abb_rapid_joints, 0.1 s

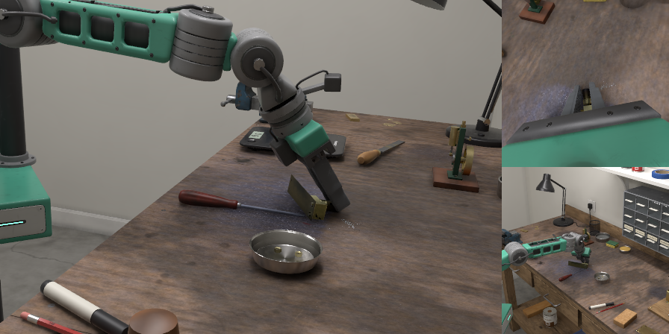R joints -39 36 28 38 -29 46 -12, 548 550 25, 14 54 -83, 97 -22 2, 20. Torso joints 423. Camera 1207 6 338, -82 48 -31, 49 87 6
MoveAbsJ [-38.6,35.5,27.9,37.8,-29.2,46.5,-11.7], vmax, fine, tool0;
g_MoveTo 20.1;
Set_torso [422.9];

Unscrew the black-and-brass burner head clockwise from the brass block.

MoveAbsJ [-34.5,50.8,14.2,31.4,-46.7,51.4,6.0], vmax, fine, tool0;
g_MoveTo 0.1;
